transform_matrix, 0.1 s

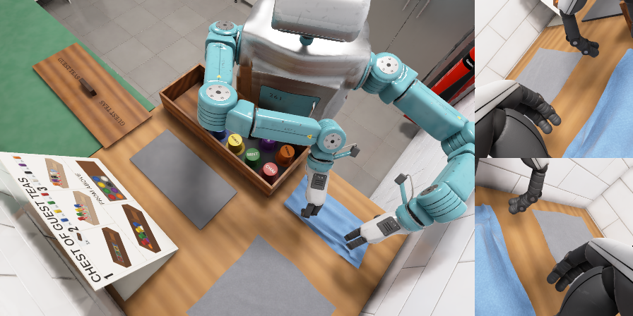R 499 121 97, -1 0 -100, 100 5 -1, 48, tips 15 16 124, 21 78 125, 4 78 125. L 559 270 97, 0 0 -100, -67 74 0, 48, tips 15 -15 124, 21 -78 125, 4 -78 125. Base. Camera 775 -49 844, -43 -8 -90, -25 97 3
right matrix: -0.049 0.999 -0.009 0.499 0.999 0.049 -0.003 0.121 -0.002 -0.009 -1.000 0.097; gripper: 0.048; thumb: 0.015 0.016 0.124; index: 0.021 0.078 0.125; middle: 0.004 0.078 0.125
left matrix: -0.743 -0.669 0.002 0.559 -0.669 0.743 -0.003 0.270 0.000 -0.004 -1.000 0.097; gripper: 0.048; thumb: 0.015 -0.015 0.124; index: 0.021 -0.078 0.125; middle: 0.004 -0.078 0.125
base: 0.000 0.000 0.000

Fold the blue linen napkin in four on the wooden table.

right matrix: -0.154 0.988 -0.008 0.513 0.988 0.154 -0.003 0.116 -0.002 -0.008 -1.000 0.095; thumb: 0.016 0.016 0.124; middle: 0.004 0.079 0.125
left matrix: -0.820 -0.573 0.003 0.541 -0.573 0.820 -0.003 0.265 -0.001 -0.004 -1.000 0.095
